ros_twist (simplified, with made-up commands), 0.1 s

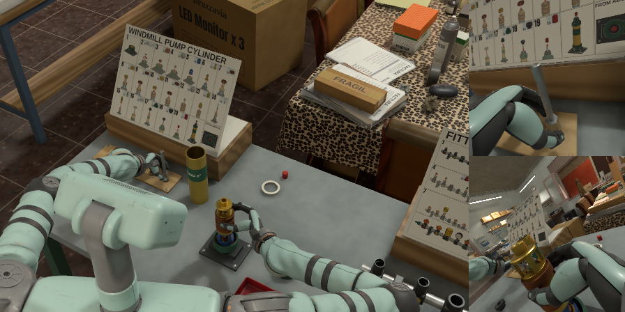R 466 -124 147, 23 95 -22, 97 -24 0, 40, tips 13 14 104, 20 67 105, 5 67 105. L 714 99 38, 11 -51 -85, -98 -20 0, 33, tips 13 -17 104, 20 -62 105, 5 -62 105. Base. Camera -414 -245 1214, 72 8 -69, 10 -100 -1

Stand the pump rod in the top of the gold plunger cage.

right_twist: {linear: {x: 0.000, y: 0.000, z: 0.000}, angular: {x: 0.00, y: 0.00, z: 0.00}}
right_gripper: {position: 0.025}
right_thumb: {thumb_x: 0.000, thumb_y: 0.000, thumb_z: 0.000}
right_index: {index_x: 0.000, index_y: 0.000, index_z: 0.000}
right_middle: {middle_x: 0.000, middle_y: 0.000, middle_z: 0.000}
left_twist: {linear: {x: 0.003, y: 0.000, z: 0.004}, angular: {x: 0.00, y: 0.00, z: 0.00}}
left_gripper: {position: 0.033}
left_thumb: {thumb_x: 0.000, thumb_y: 0.000, thumb_z: 0.000}
left_index: {index_x: 0.000, index_y: 0.000, index_z: 0.000}
left_middle: {middle_x: 0.000, middle_y: 0.000, middle_z: 0.000}
cmd_vel: {linear: {x: 0.000, y: 0.000}, angular: {z: 0.00}}
